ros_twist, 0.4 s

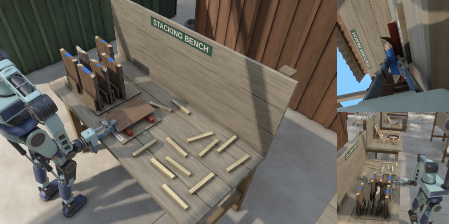R 275 -416 39, 96 -29 1, 1 -1 -100, 27. Base. Camera -470 -1215 1144, 63 36 -69, 51 -86 1

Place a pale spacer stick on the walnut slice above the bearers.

twist: {linear: {x: -0.018, y: 0.007, z: 0.000}, angular: {x: 0.00, y: 0.00, z: 0.00}}
gripper: {position: 0.038}
cmd_vel: {linear: {x: 0.000, y: 0.000}, angular: {z: 0.000}}
